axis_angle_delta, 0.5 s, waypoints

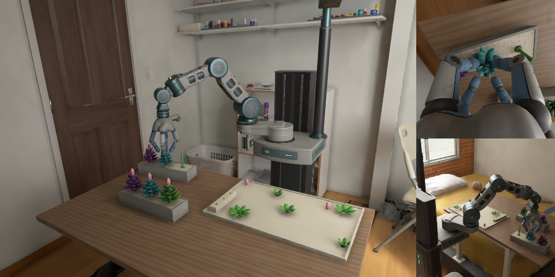R 468 -421 134, 3 -3 -100, 81 59 1, 43, tips 0 -31 158, 31 0 158, 0 31 158, -31 0 157. Base. Camera 1450 539 601, -78 -55 -30, -57 82 -4

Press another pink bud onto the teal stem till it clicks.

position: -0.6 3.4 3.3; rotation: 0.27 0.25 0.93 0.7; gripper: 3.0; thumb: 0.0 0.7 0.0; index: -0.7 0.0 0.0; middle: 0.0 -0.8 0.0; ring: 0.6 0.0 0.0
base: 0.0 0.0 0.0
